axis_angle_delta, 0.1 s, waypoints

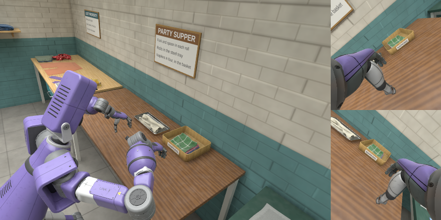R 502 -179 202, 10 1 -99, 99 11 10, 80, tips 15 -1 125, 21 94 126, 4 94 125, -12 95 122. L 501 170 202, 10 -2 -99, -99 9 -10, 80, tips 15 1 124, 21 -94 125, 4 -94 125, -12 -95 121. Base. Camera -3 -843 937, 57 68 -46, 79 -61 7

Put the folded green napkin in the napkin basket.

done
